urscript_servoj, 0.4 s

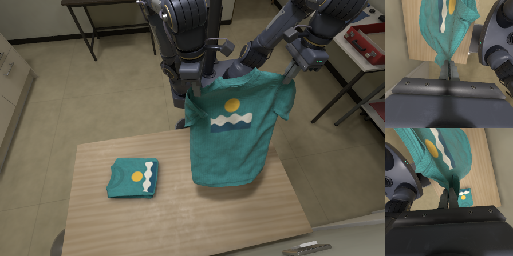R joints -44 15 -30 65 -6 102 -57, 424 -172 549, 7 13 -99, 94 -35 2, 2. L joints -19 19 14 62 -15 105 -61, 422 113 549, 2 -14 -99, -100 0 -2, 2. Torso joints 579. Base. Camera 803 -265 969, -51 11 -85, 19 98 1
servoj([-0.7596, 0.2563, -0.5201, 1.1316, -0.1023, 1.7760, -0.9957]) # right
rq_move(249) # right
servoj([-0.3345, 0.3258, 0.2418, 1.0811, -0.2686, 1.8333, -1.0643]) # left
rq_move(249) # left
set_torso([0.579])
set_base([0.000, 0.000, 0.0000])

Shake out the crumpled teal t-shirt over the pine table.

servoj([-0.5555, 0.4960, -0.5114, 0.9933, 0.0108, 1.6770, -1.1250]) # right
rq_move(255) # right
servoj([-0.2665, 0.5549, 0.2089, 0.9235, -0.3023, 1.7551, -1.1644]) # left
rq_move(255) # left
set_base([0.000, 0.000, 0.0001])
